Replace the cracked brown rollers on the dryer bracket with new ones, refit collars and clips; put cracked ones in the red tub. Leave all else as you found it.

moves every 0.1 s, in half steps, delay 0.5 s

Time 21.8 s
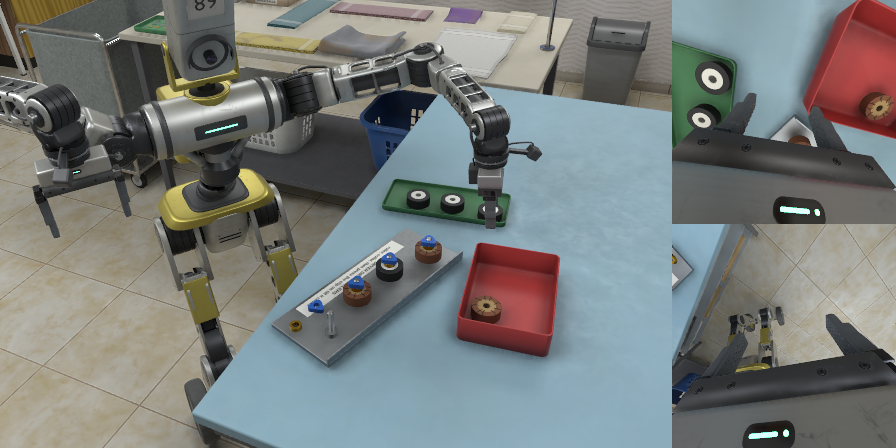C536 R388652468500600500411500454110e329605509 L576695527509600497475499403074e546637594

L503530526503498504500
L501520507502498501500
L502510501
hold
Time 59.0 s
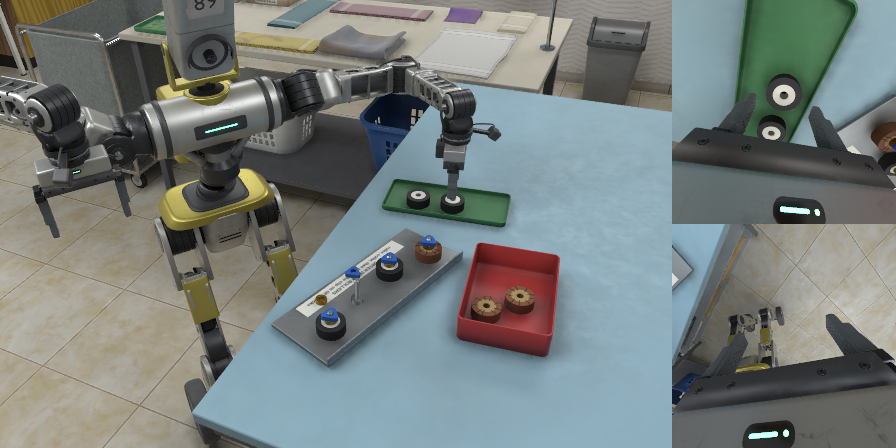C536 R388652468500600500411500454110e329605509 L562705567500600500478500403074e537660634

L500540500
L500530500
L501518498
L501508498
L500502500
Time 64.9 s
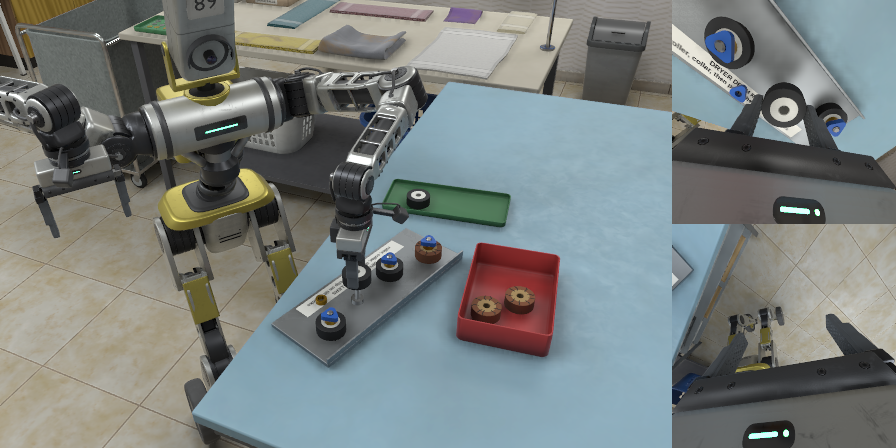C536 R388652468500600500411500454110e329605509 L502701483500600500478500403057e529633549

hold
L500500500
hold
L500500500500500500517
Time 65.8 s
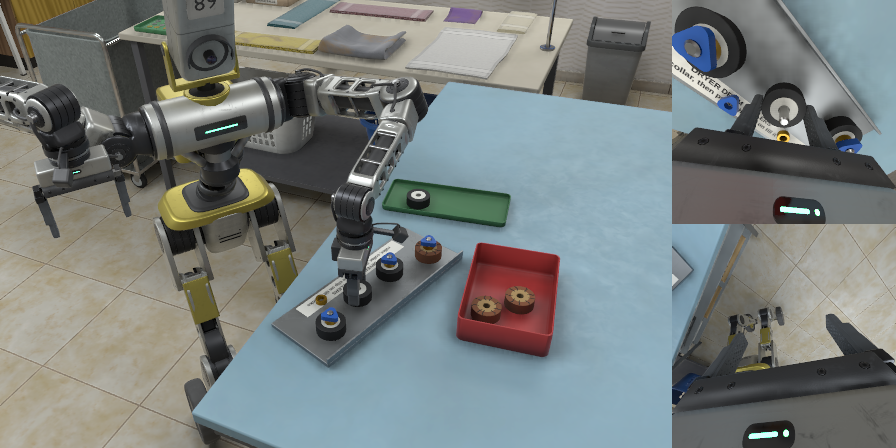C536 R388652468500600500411500454110e329605509 L502711484500600500478500403057e529638548

L498462499
L493448501
L482448500
L451464501500502500500e483474490
L422488501500502500466e472480476
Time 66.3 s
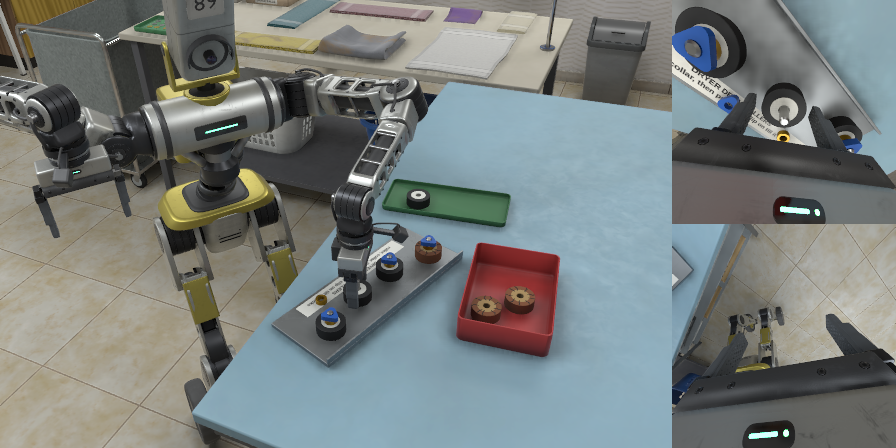C536 R388652468500600500411500454110e329605509 L502709483500600500478500403074e529637548

L423520499500502500500
L441546499
L467548500
L487534500
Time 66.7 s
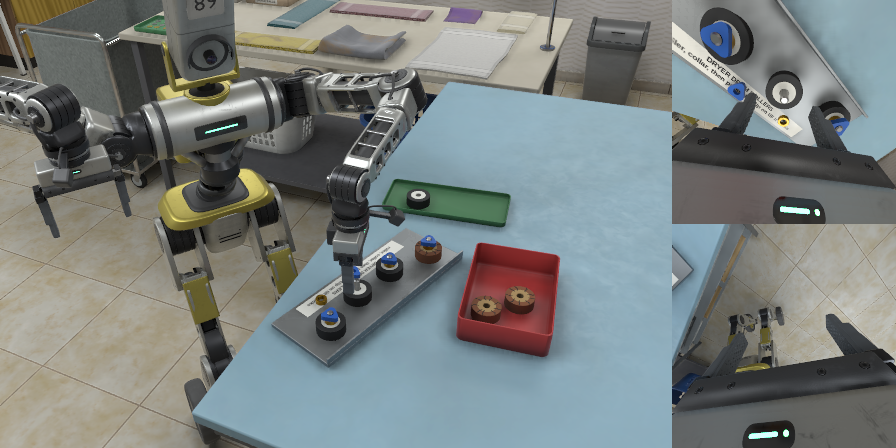C536 R388652468500600500411500454110e329605509 L497699484500600500477500403074e528632548

L497520501
L500512500
hold
hold
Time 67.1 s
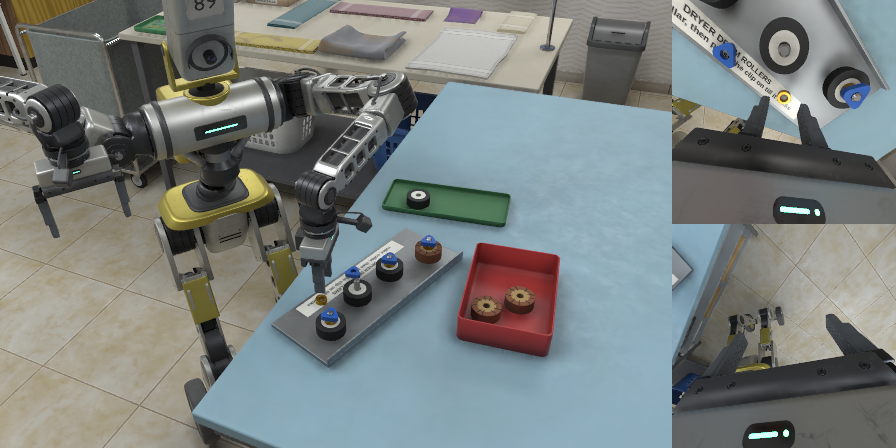C536 R388652468500600500411500454110e329605509 L484706484500600500476500403040e523634542

hold
L500518500
L500534500
L500534500
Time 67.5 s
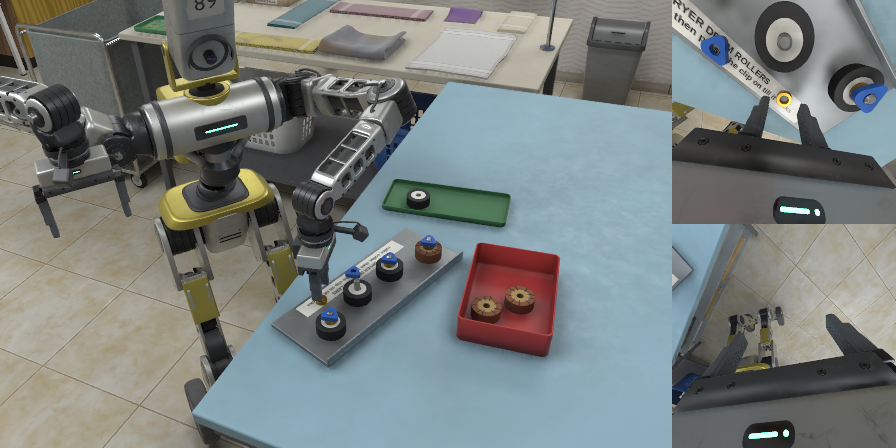C536 R388652468500600500411500454110e329605509 L483709484500600500476500403040e523635541

L500520500
L500510500
hold
hold
L500500500500500500460
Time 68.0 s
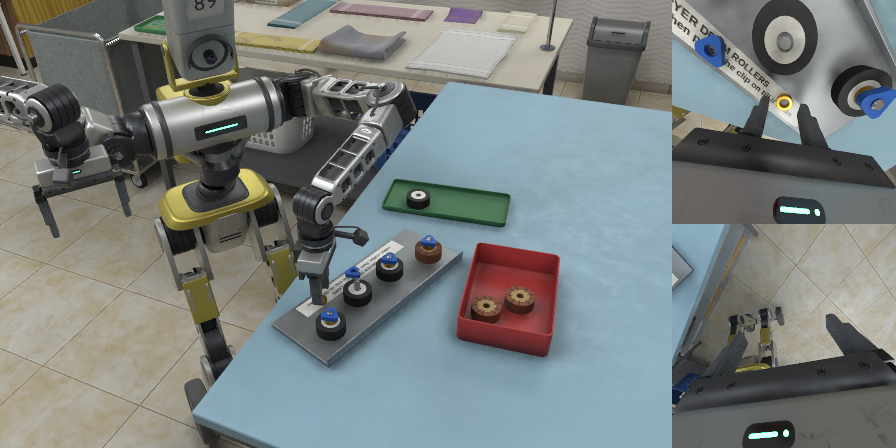C536 R388652468500600500411500454110e329605509 L483713484500600500476500403040e523637541

hold
hold
hold
hold
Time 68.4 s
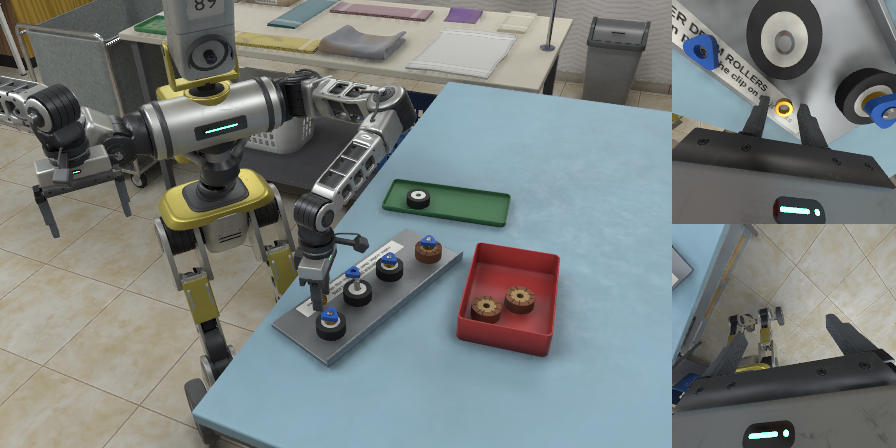C536 R388652468500600500411500454110e329605509 L483716484500600500476500403040e523639540

hold
L500480500
L500456500
L509434500
L524426500e508460521
L553442500
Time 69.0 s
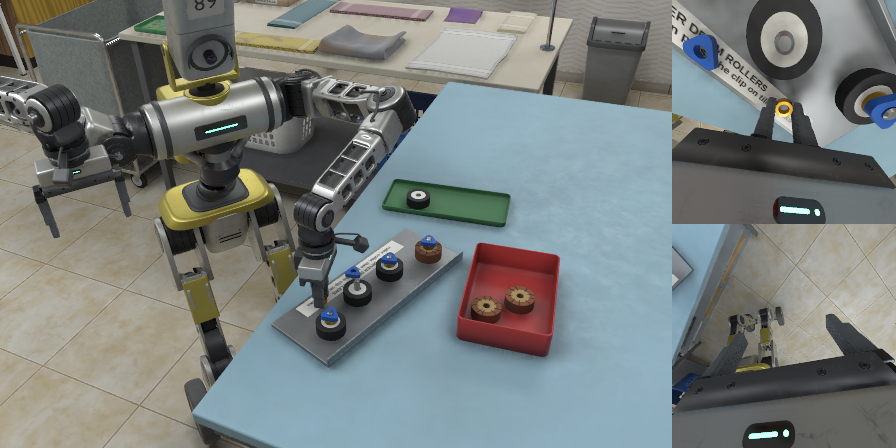C536 R388652468500600500411500454110e329605509 L483716484500600500476500403022e523639540

L577466501
L572488501
L555498499
L531504499
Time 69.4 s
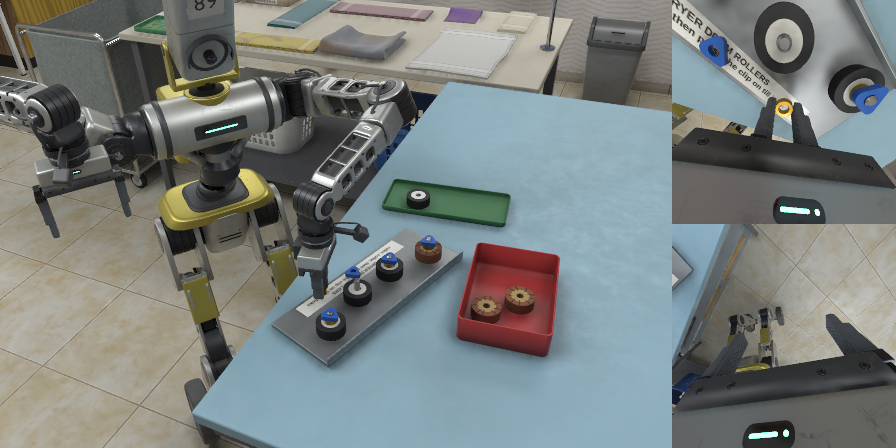C536 R388652468500600500411500454110e329605509 L485706484500600500476500403022e524632543

L515504500
hold
hold
hold
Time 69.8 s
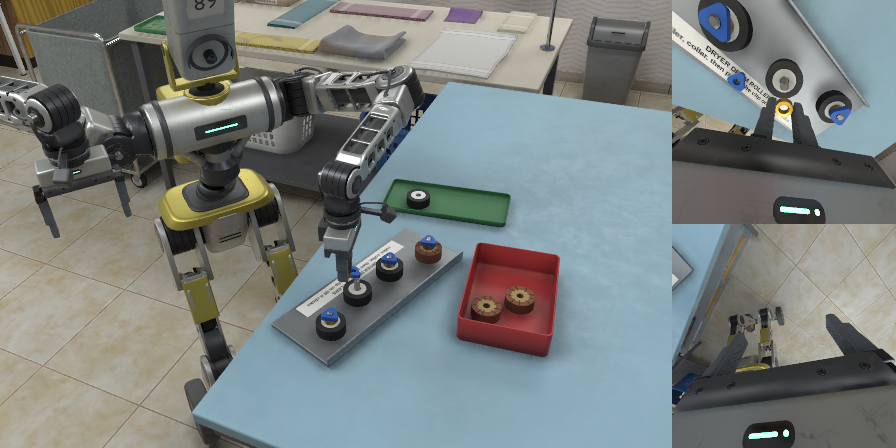C536 R388652468500600500411500454110e329605509 L499699484499600500476500403022e529632549

hold
hold
L498502499
hold
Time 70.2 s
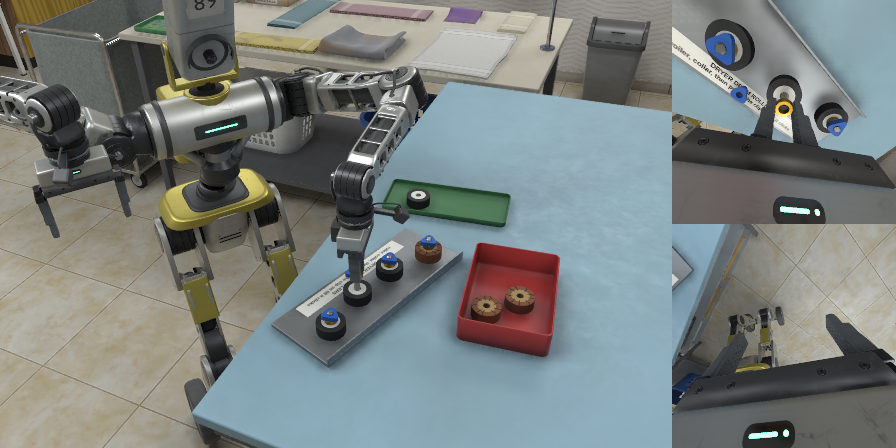C536 R388652468500600500411500454110e329605509 L502700484500600500476500403022e529632550

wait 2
L500508500
L500518500
L500528500
L501532498
L500528500
L500518500
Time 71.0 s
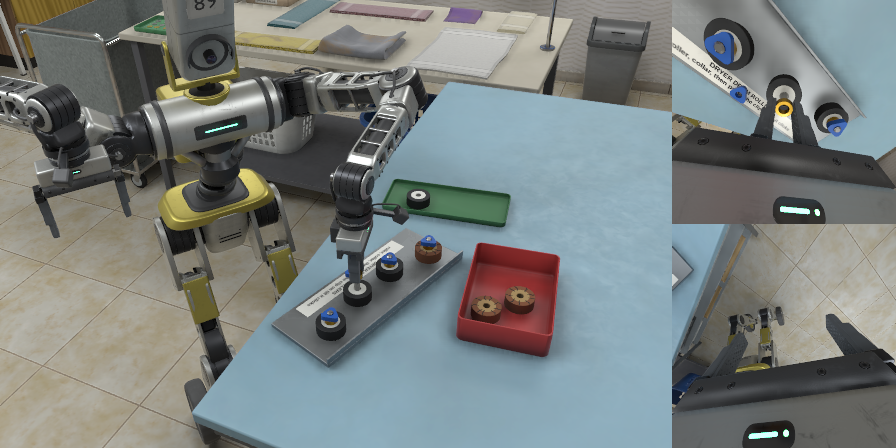C536 R388652468500600500411500454110e329605509 L502700483500600500476500403022e529633549

L500508500
L500504500
hold
hold
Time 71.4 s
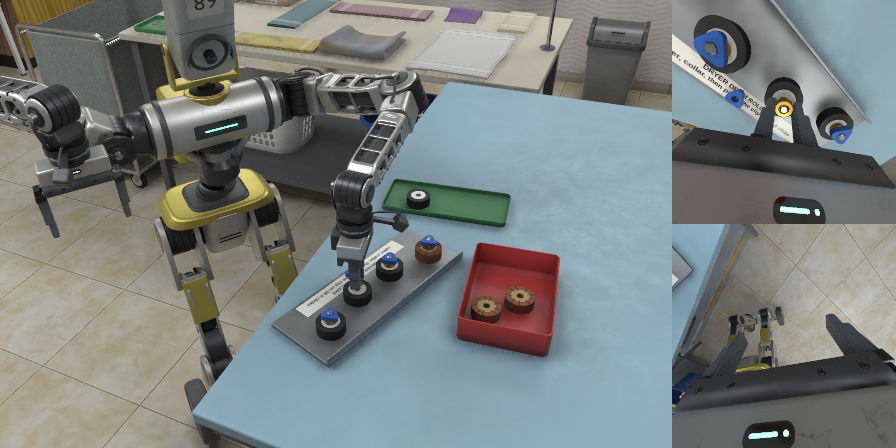C536 R388652468500600500411500454110e329605509 L502706483500600500476500403022e529636548

L500502500500500500517
hold
hold
hold
L500490500
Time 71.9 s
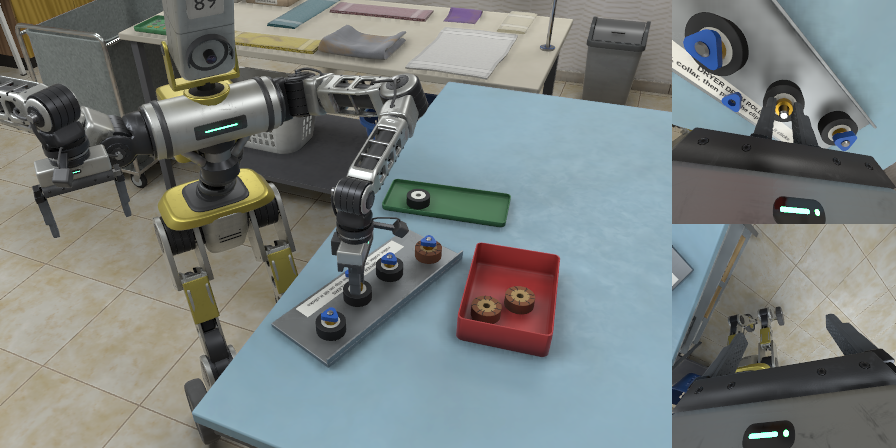C536 R388652468500600500411500454110e329605509 L502708483500600500476500403022e529636548

L500474500
L499462511
L496458531
L493470557
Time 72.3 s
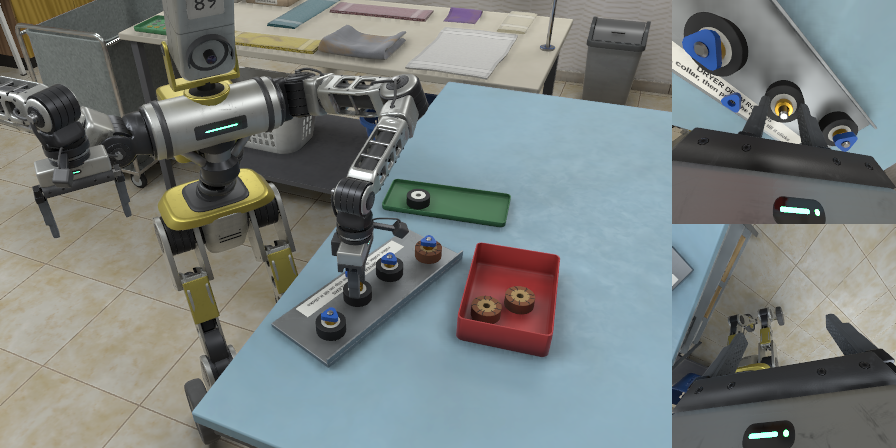C536 R388652468500600500411500454110e329605509 L502708483500600500476500403039e529636548

L492488578e530478558
L493514581500500500506
L496540565
L498550541
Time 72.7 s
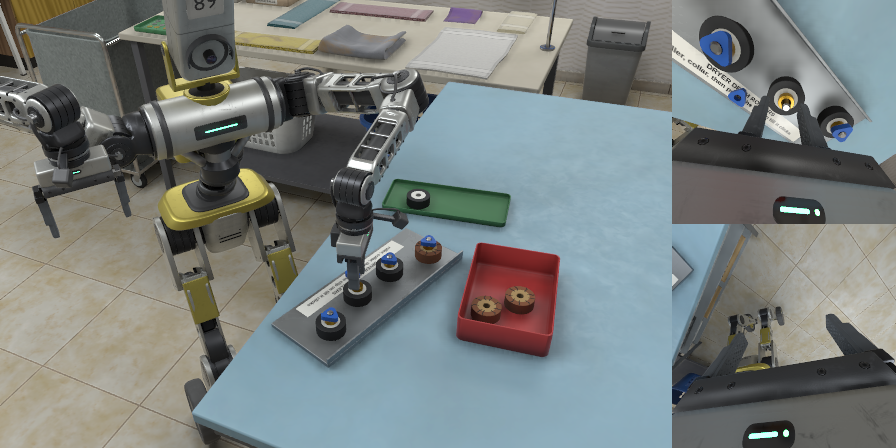C536 R388652468500600500411500454110e329605509 L502702485500600500476500403039e530634550

L498542519
L497526505
L499514502
L500506500
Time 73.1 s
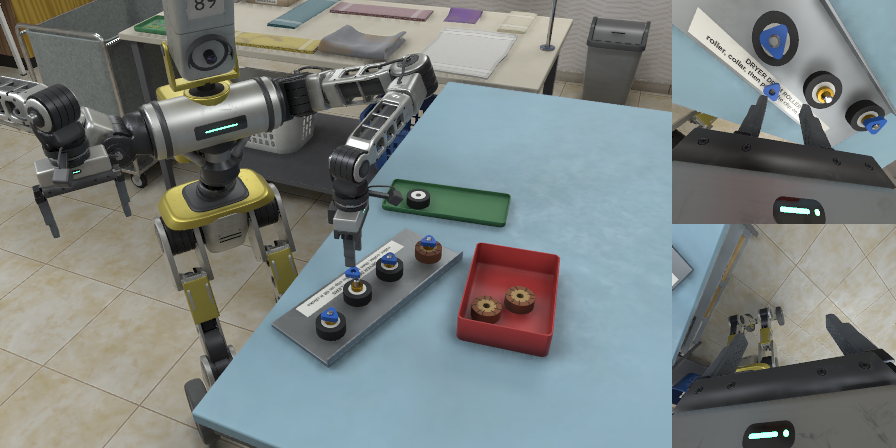C536 R388652468500600500411500454110e329605509 L500701501500600499476499403045e536630561

hold
hold
hold
L501518498
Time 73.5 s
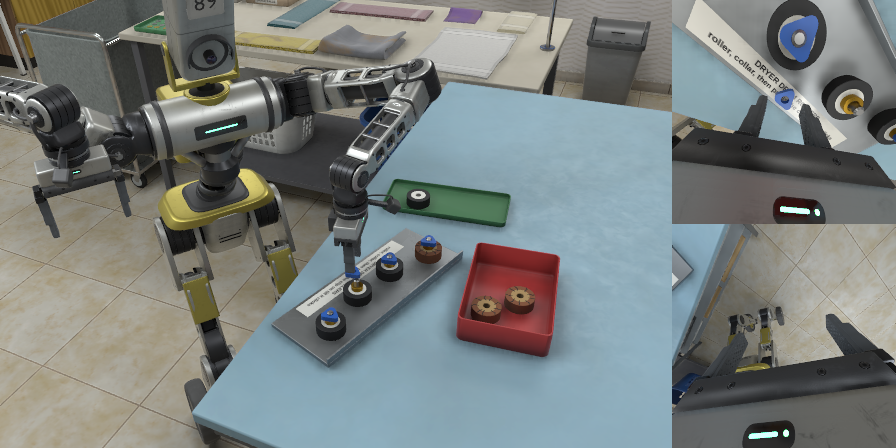C536 R388652468500600500411500454110e329605509 L500710505500600500476500403045e538634563

L503534499
L502532501
L500520500500502500500
hold
hold
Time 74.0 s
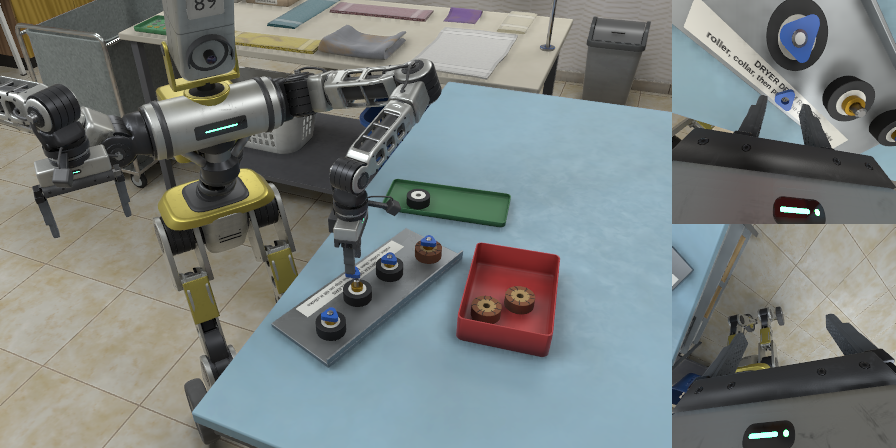C536 R388652468500600500411500454110e329605509 L500710505500600500476500403045e538635562

L500500500
L500500500500500500460
L500500500500500500460
L500500500500500500460
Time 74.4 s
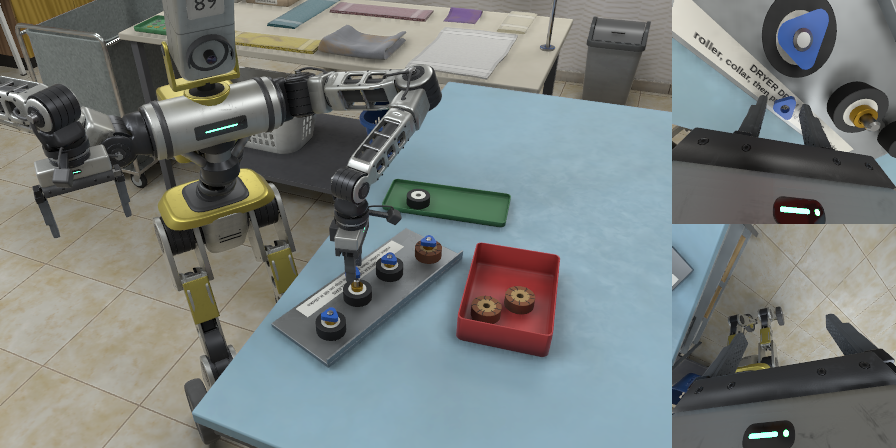C536 R388652468500600500411500454110e329605509 L500716505500600500476500403045e538637561

L500500500500500500490
L500500500500500500490
L500500500500500500490
hold
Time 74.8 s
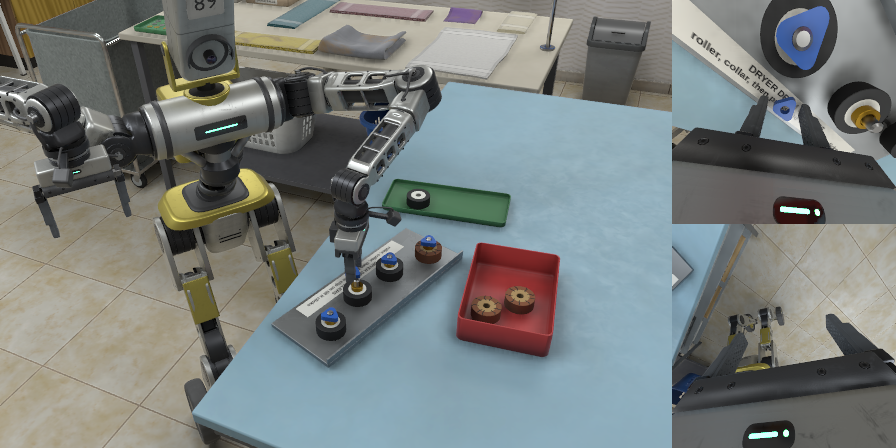C536 R388652468500600500411500454110e329605509 L500716504500600500475500403029e538637561

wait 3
L500478500
L501454498
L501432487e492466503
L502426472
L503444442
L506470417
L507490419
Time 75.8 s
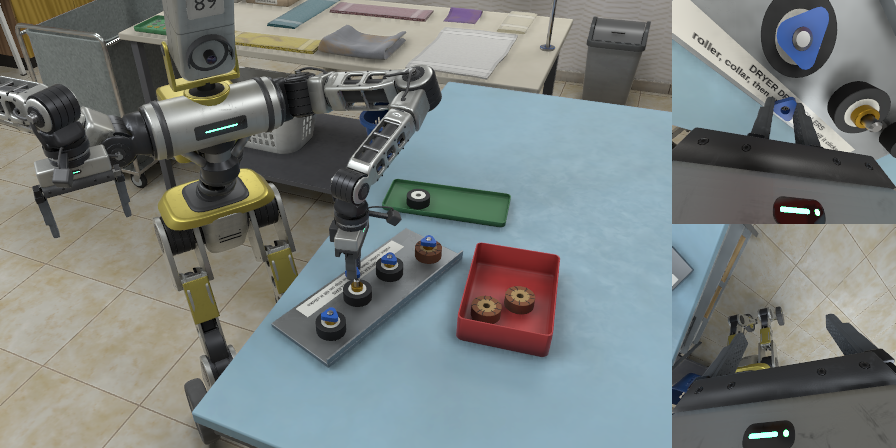C536 R388652468500600500411500454110e329605509 L500714504500600500475500403027e538637562

L504500440
L503504466
L503504484
hold
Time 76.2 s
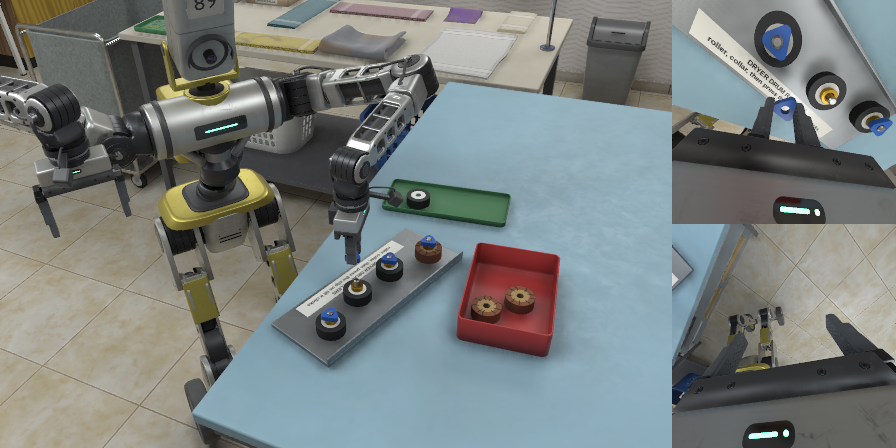C536 R388652468500600500411500454110e329605509 L501700498500600500475500403027e536631560

hold
L500500500
hold
L500502500
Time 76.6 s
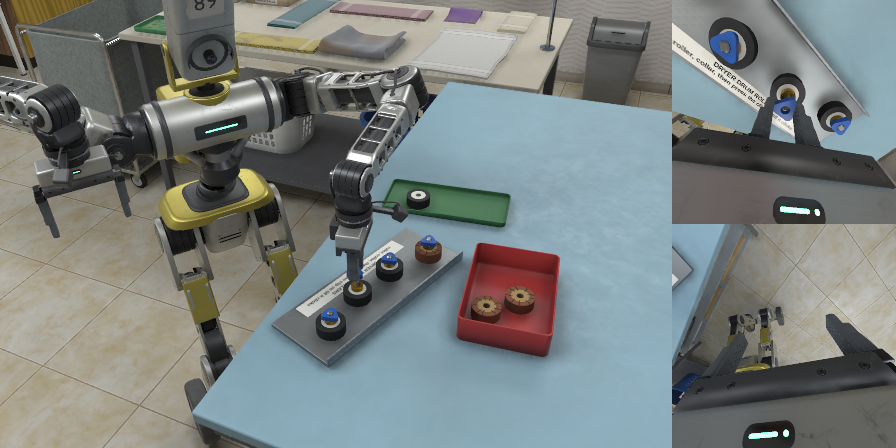C536 R388652468500600500411500454110e329605509 L502700484500600500475500403027e530633550

L500508500
L502516501
L502524501
L500526500
L500530500
L500532500
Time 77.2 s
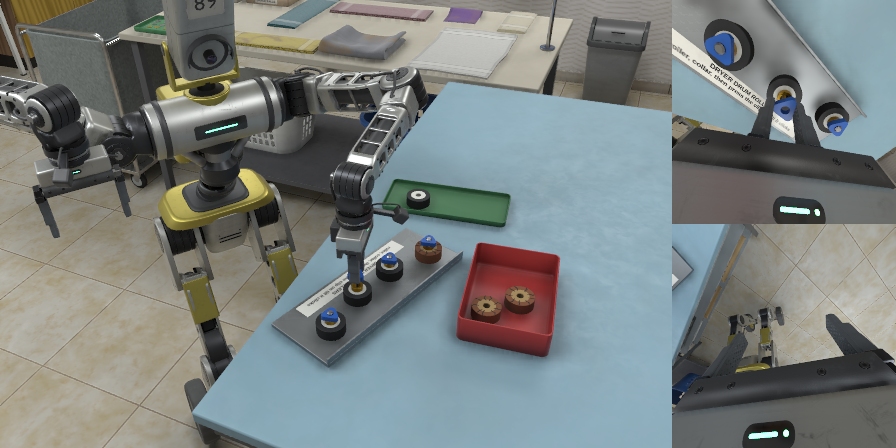C536 R388652468500600500411500454110e329605509 L502700484500600500475500403027e530633549

L500536500e498510495
L500540500
L500540500
L500536500
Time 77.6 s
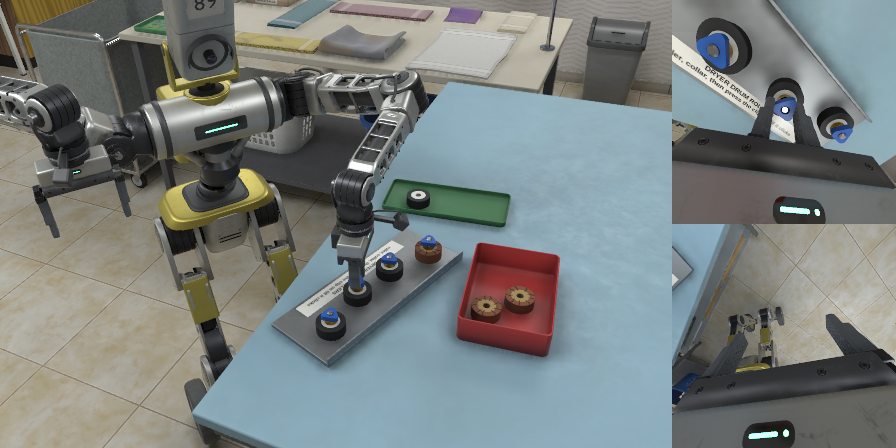C536 R388652468500600500411500454110e329605509 L502704484500600500475500403027e530635549

L500522500
L500506500
L500498500502500501500
L500492500
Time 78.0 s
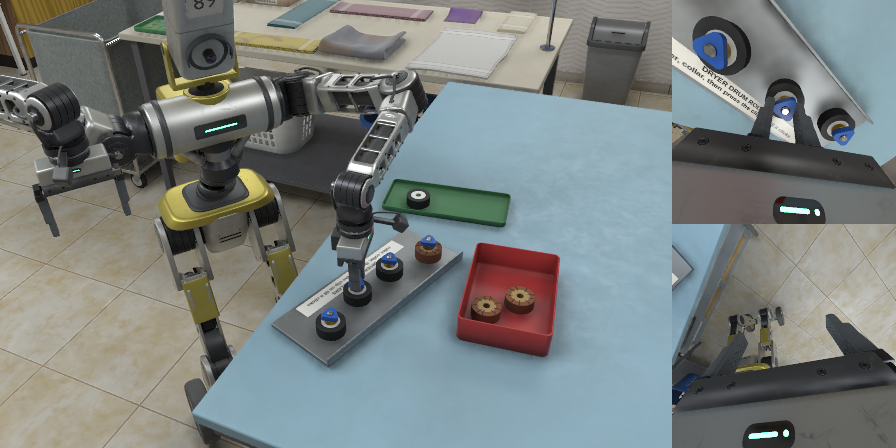C536 R388652469500600500411500454110e329605509 L502705484500600499475499403027e530635549

hold
hold
hold
L500492500500498500519
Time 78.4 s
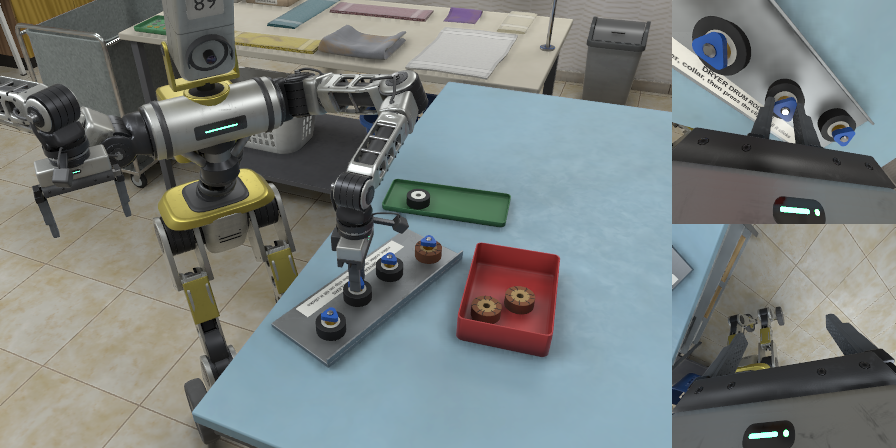C536 R388652468500600500411500454110e329605509 L502705484500600500475500403027e530635549

hold
hold
hold
L502494501
L503476504
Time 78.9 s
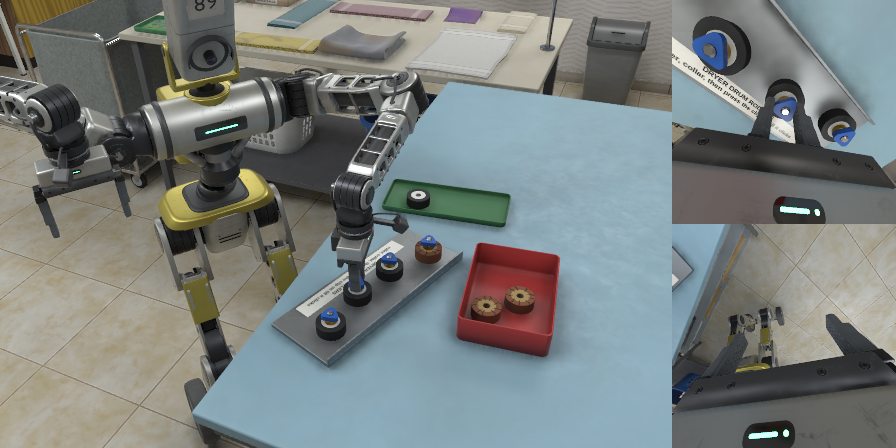C536 R388652468500600500411500454110e329605509 L502705484500600500475500403027e530635549

L518468517
L546478539
L570490557
L580496566e543498578
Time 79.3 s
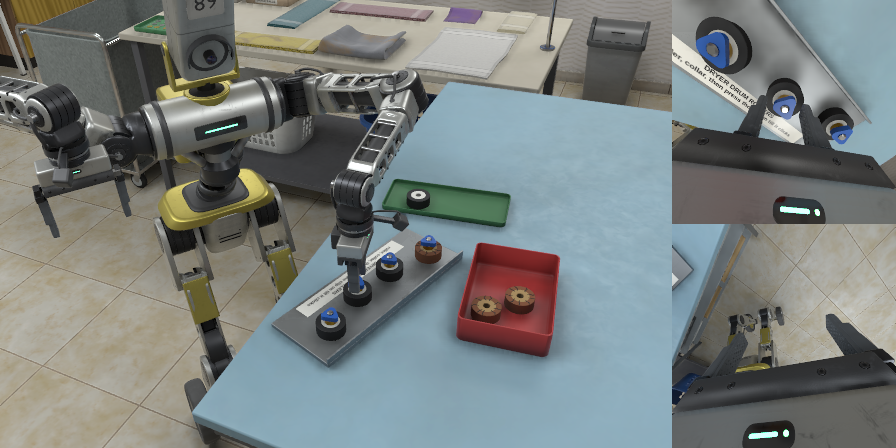C536 R388652468500600500411500454110e329605509 L502704484501600500476500403046e530634549

L579500568e539504578
L580500566e533508580
L581502567502500501500e528510577
L578500565
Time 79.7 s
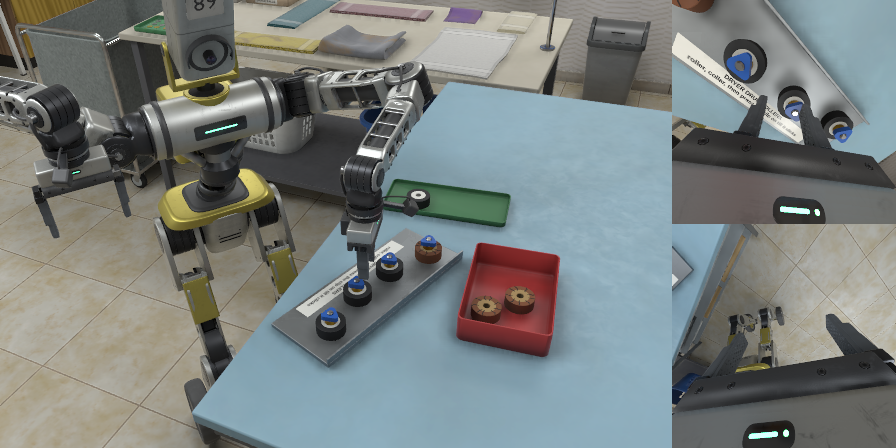C536 R388652468500600500411500454110e329605509 L511699491500600500476500403046e535632558

L567500556
L548502540
L528502524
L515502511
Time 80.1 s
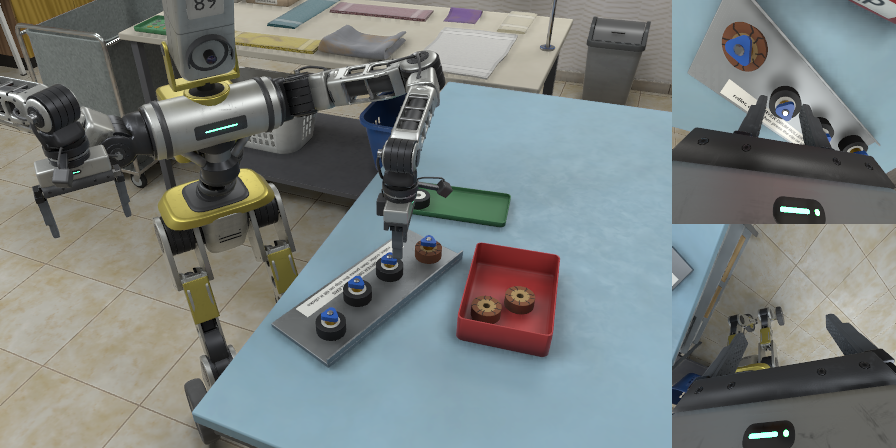C536 R388652468500600500411500454110e329605509 L527698504500600500476500403046e542633572

L506502505
L504502502
hold
hold
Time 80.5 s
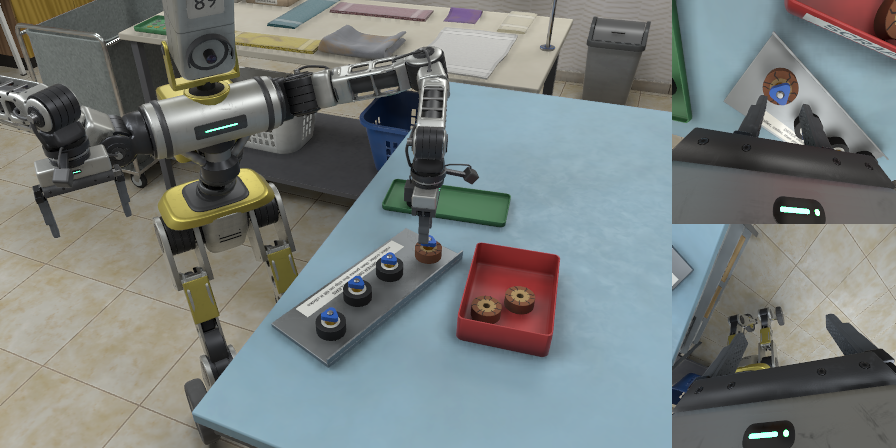C536 R388652468500600500411500454110e329605509 L540699515500600500476500403046e546636586

hold
L502516501
L504532502
L504532502
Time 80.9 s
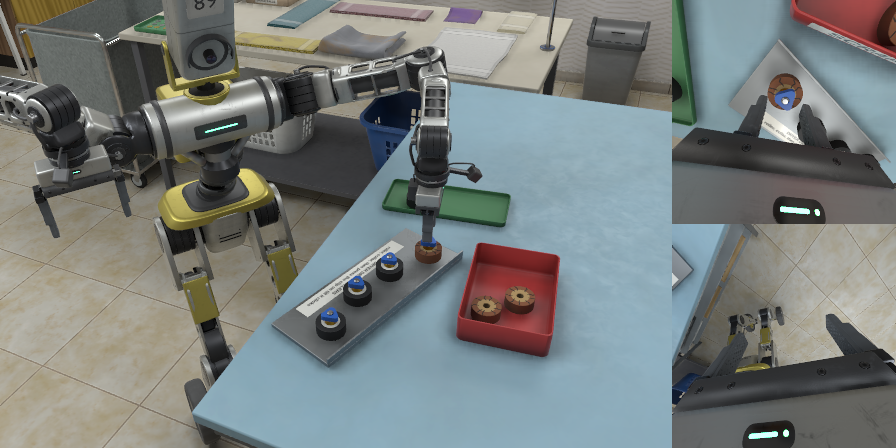C536 R388652468500600500411500454110e329605509 L541699515500600500476500403046e546637587

L500520500
hold
L500502500
L500500500500500500460
L500500500500500500460
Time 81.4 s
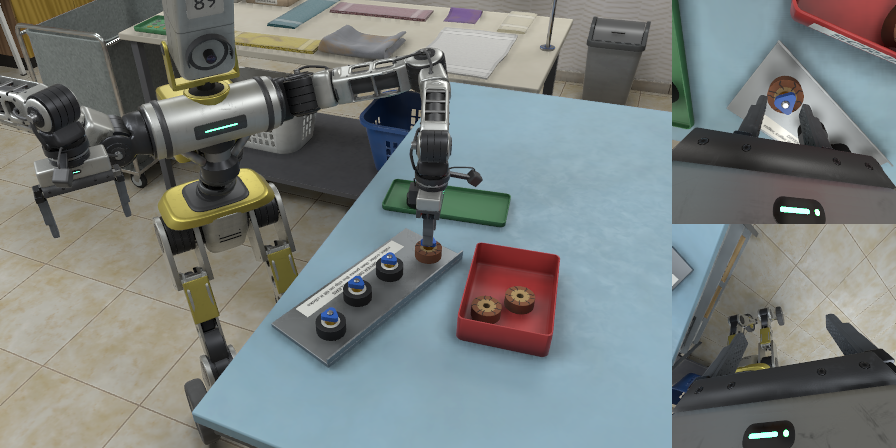C536 R388652468500600500411500454110e329605509 L541702516500600500476500403046e546638587

L500500500500500500463
hold
hold
hold
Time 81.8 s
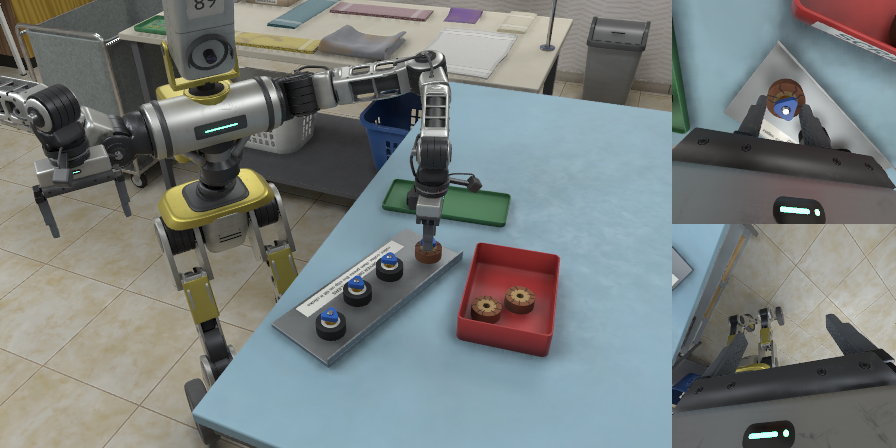C536 R388652468500600500411500454110e329605509 L541705516500600500476500403046e546639587

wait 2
L502486501
L501472503
L498458510498500499500
L491454524
L481480551e500494551
L472500573
L471534572
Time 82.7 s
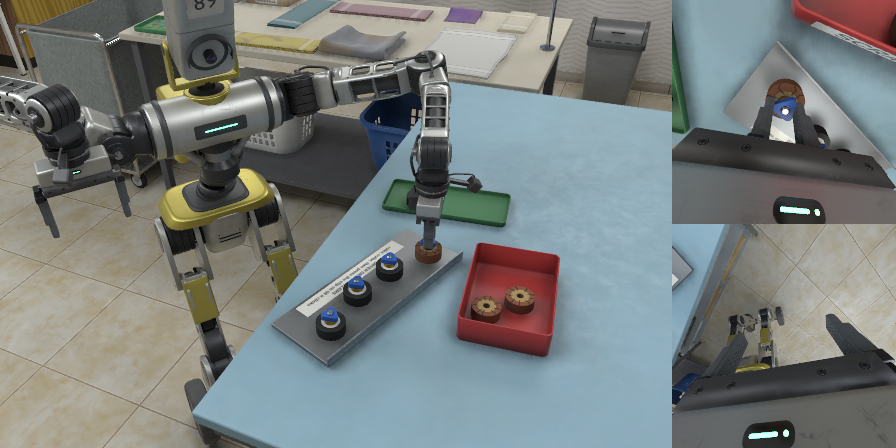C536 R388652468500600500411500454110e329605509 L541705515500600501476501403027e546639586

L478566556
L487578532
L494570513
L498548504
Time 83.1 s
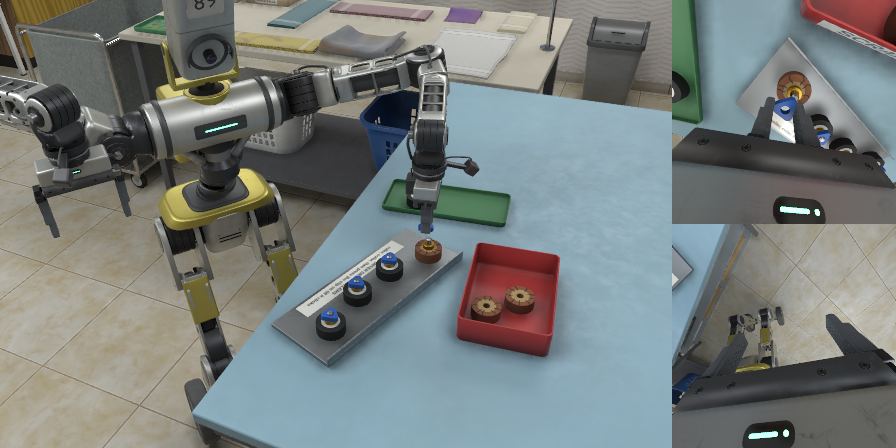C536 R388652468500600500411500454110e329605509 L540698521500600500476500403027e546637593

L499526502500500500519
L500510500
hold
hold
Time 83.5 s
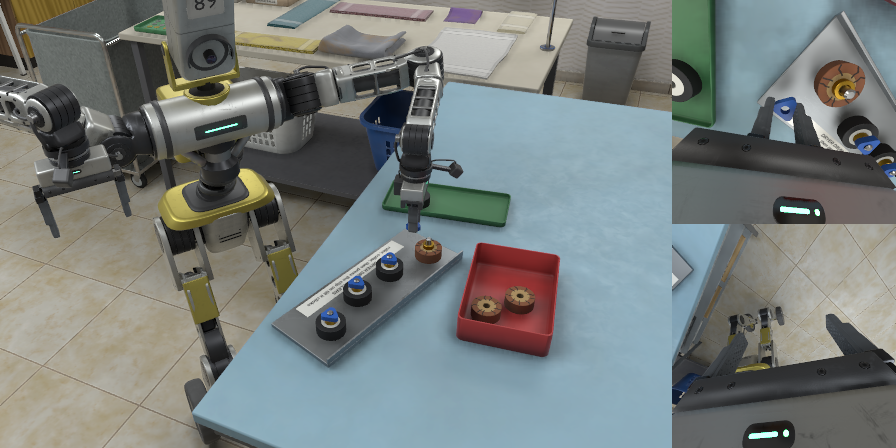C536 R388652468500600500411500454110e329605509 L535709533500600500476500403027e547643604

hold
hold
L500480500
L501460498
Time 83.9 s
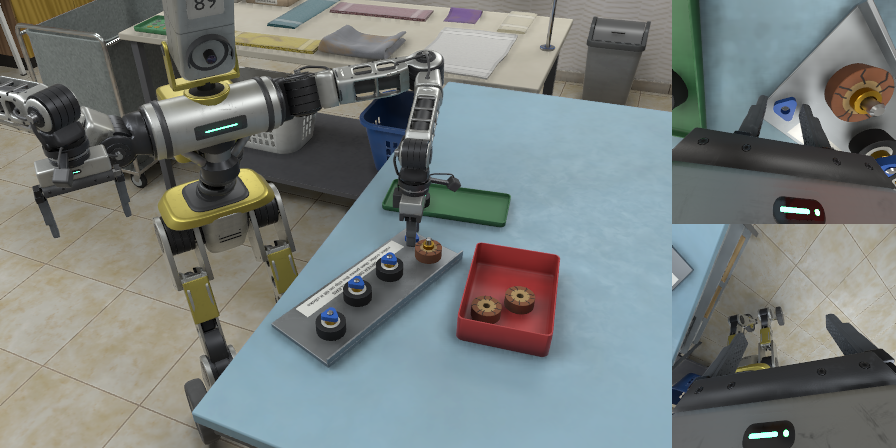C536 R388652468500600500411500454110e329605509 L535716534500600500476500403046e547645603

L502438490
L508426479e498472486
L516436452
L524460430500500500494
L526492426
L523518436
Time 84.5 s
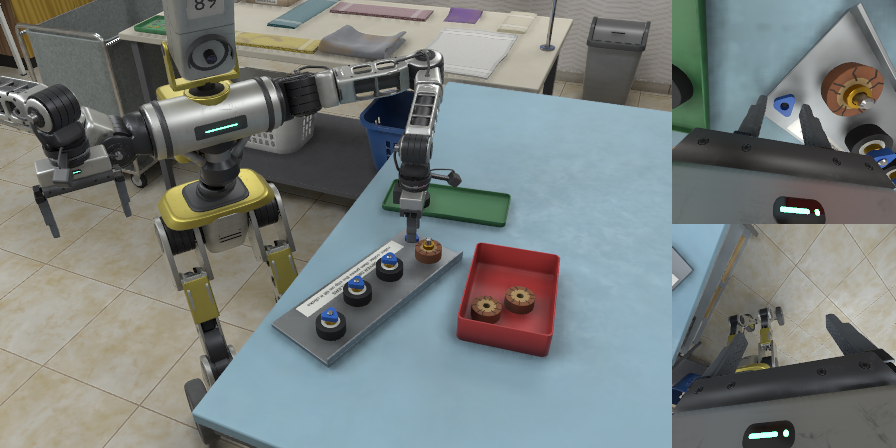C536 R388652468500600500411500454110e329605509 L535712534500600500476500403046e547644604

L514534460
L505540485
L502532496
L502520501
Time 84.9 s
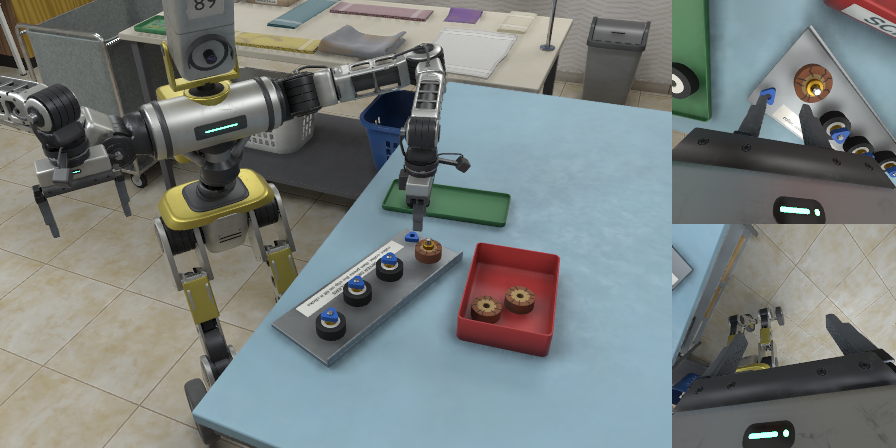C536 R388652468500600500411500454110e329605509 L538699524500600500476500403044e547638596

hold
hold
hold
L500500500500500500460
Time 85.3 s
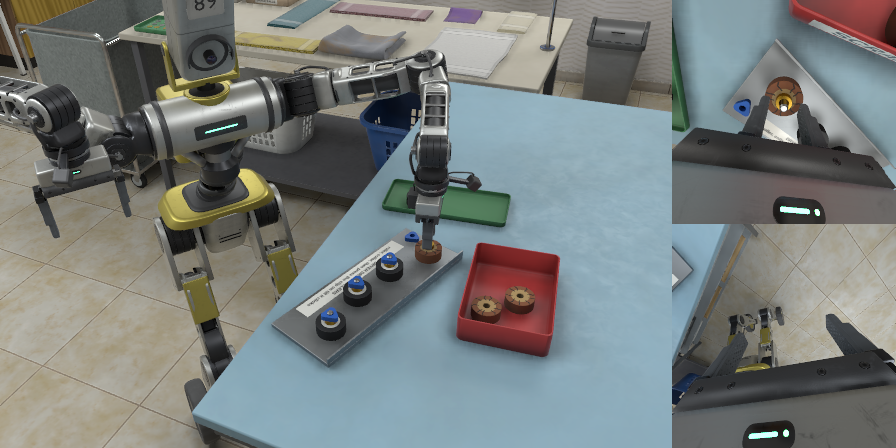C536 R388652468500600500411500454110e329605509 L541706515500600500476500403040e546639586

hold
hold
hold
hold
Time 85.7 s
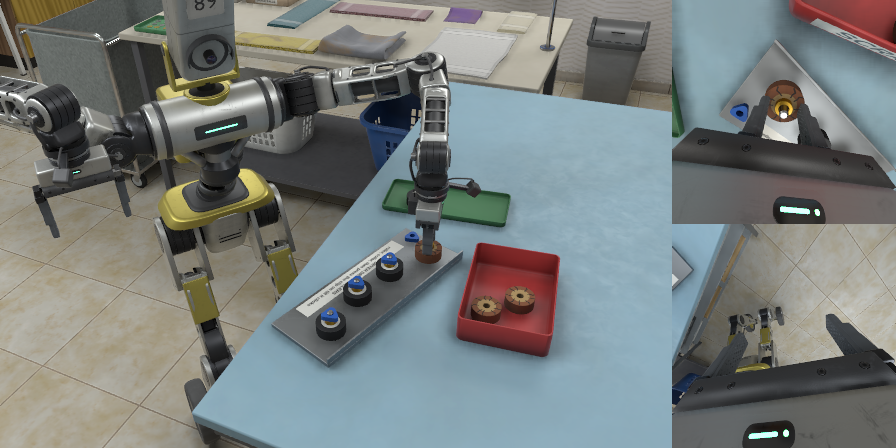C536 R388652468500600500411500454110e329605509 L541708515500600500476500403040e546640586

hold
L500482500
L497464501e496480503
L492456503
L480456506
L449472518
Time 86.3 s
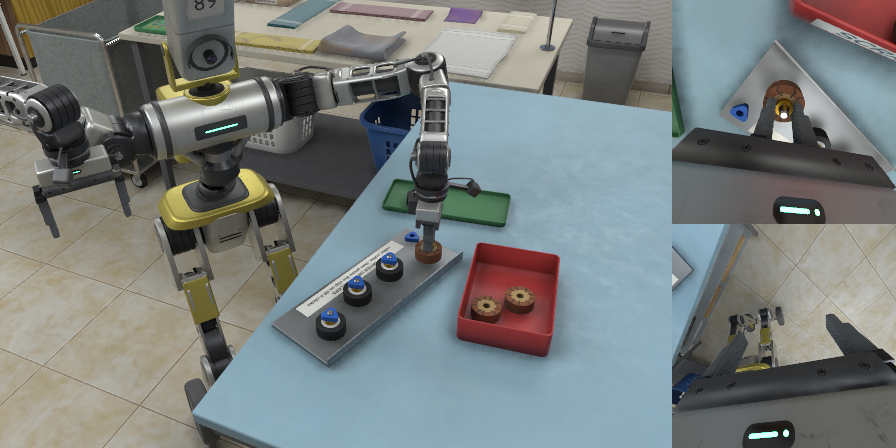C536 R388652468500600500411500454110e329605509 L541708515500600500476500403022e546640586

L425494529
L427532528
L444564520
L468578512
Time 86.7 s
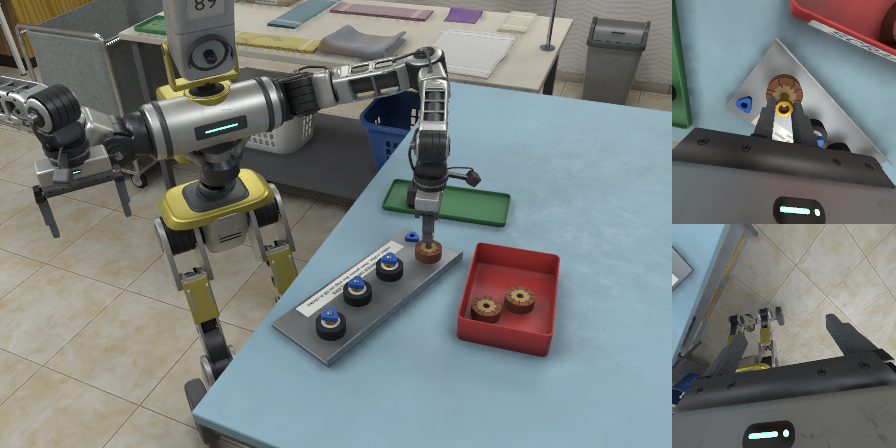C536 R388652468500600500411500454110e329605509 L540700515500600500476500403022e546637587

L487570505
L497548501
L500526500500500500517
hold
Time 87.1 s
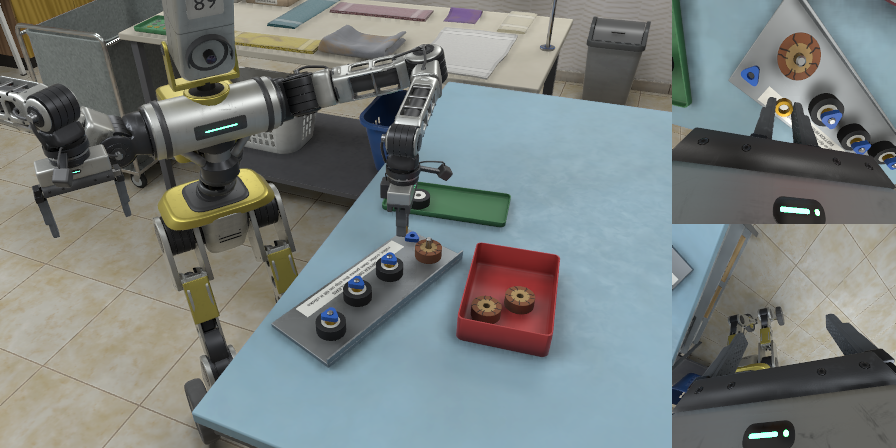C536 R388652468500600500411500454110e329605509 L525705521501600500476500403022e546638589

L500502500e499494497
hold
hold
hold
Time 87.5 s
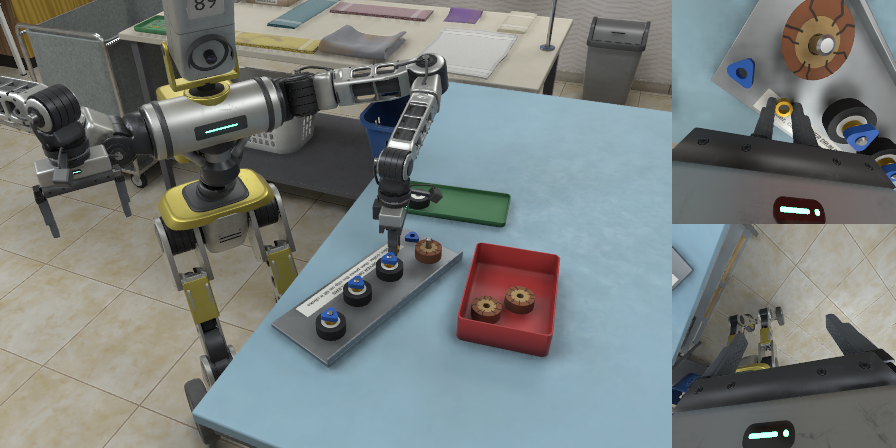C536 R388652468500600500411500454110e329605509 L523715522500600500476500403024e547641588

L500480500
L503456499
L513432495
L529422489
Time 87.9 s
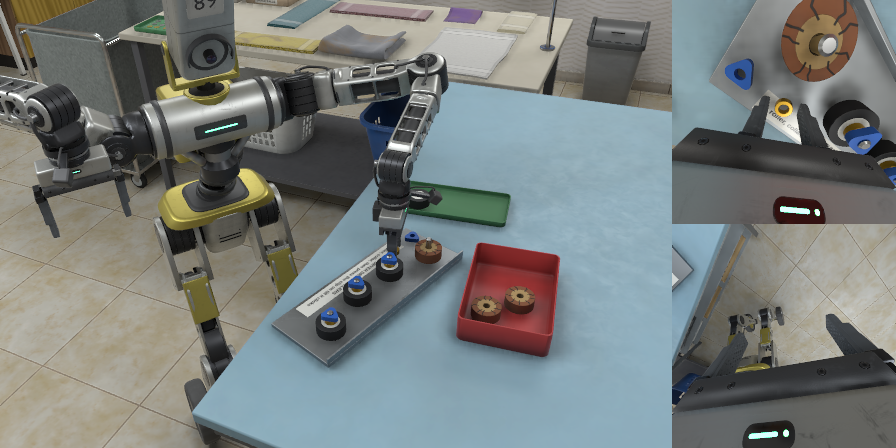C536 R388652468500600500411500454110e329605509 L523716522500600500476500403039e547641587

L553440481
L574472473500500500534
L570512473e499500484
L551540480
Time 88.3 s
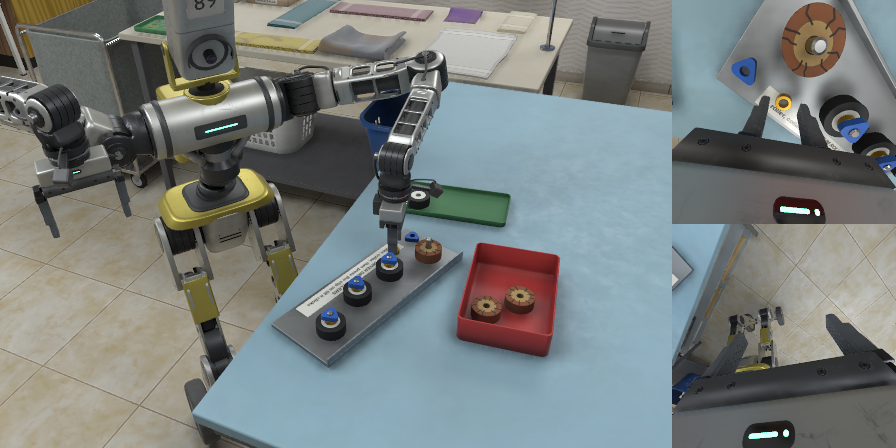C536 R388652468500600500411500454110e329605509 L524710522500600500476500403039e547639588

L527552490
L510550498
L503536499
L500520500500500500500
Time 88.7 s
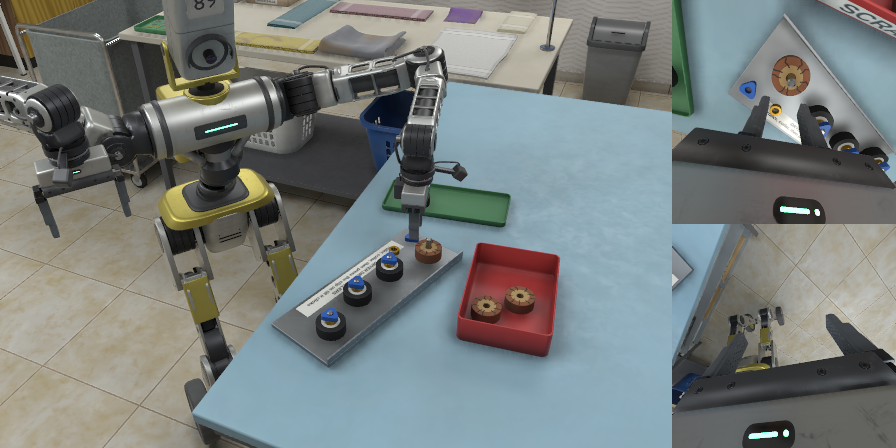C536 R388652468500600500411500454110e329605509 L536700517500600499476499403054e546637589

L498508499
hold
L500500500
L500500500500500500460
